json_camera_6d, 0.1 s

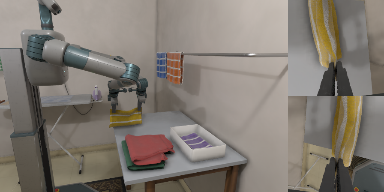R -239 116 1394, -11 75 65, 20 66 -72, 6. L -41 104 1441, -11 75 65, -22 -66 72, 6. Base. Camera 1392, 0 -97 -24
{"right": {"position": [-0.239, 0.116, 1.394], "rotation": [0.972, -0.051, 0.228, 0.204, 0.662, -0.721], "gripper": 0.006}, "left": {"position": [-0.041, 0.104, 1.441], "rotation": [-0.970, 0.060, -0.235, -0.215, -0.662, 0.718], "gripper": 0.006}, "base": [0.000, 0.000, 0.000]}

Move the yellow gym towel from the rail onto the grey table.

{"right": {"position": [-0.232, 0.152, 1.374], "rotation": [0.972, -0.054, 0.227, 0.202, 0.682, -0.703], "gripper": 0.006}, "left": {"position": [-0.036, 0.140, 1.421], "rotation": [-0.972, 0.062, -0.226, -0.206, -0.682, 0.702], "gripper": 0.004}, "base": [0.000, 0.000, 0.000]}
